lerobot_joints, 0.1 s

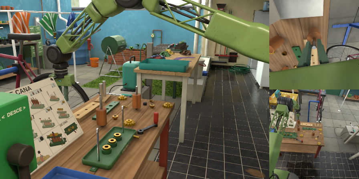R joints -3 64 66 0 51 -104, 1080 60 122, 0 0 -100, 96 29 0, 19. Torso joints 775. Base. Camera 252 892 524, 44 -85 -29, -89 -46 0
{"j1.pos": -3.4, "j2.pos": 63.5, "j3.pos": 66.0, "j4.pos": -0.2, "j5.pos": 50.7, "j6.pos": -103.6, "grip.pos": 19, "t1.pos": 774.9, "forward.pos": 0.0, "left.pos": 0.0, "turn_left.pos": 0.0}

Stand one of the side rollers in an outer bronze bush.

{"j1.pos": -3.4, "j2.pos": 63.5, "j3.pos": 66.0, "j4.pos": -0.2, "j5.pos": 50.7, "j6.pos": -103.6, "grip.pos": 0, "t1.pos": 775.0, "forward.pos": 0.0, "left.pos": 0.2, "turn_left.pos": 0.0}
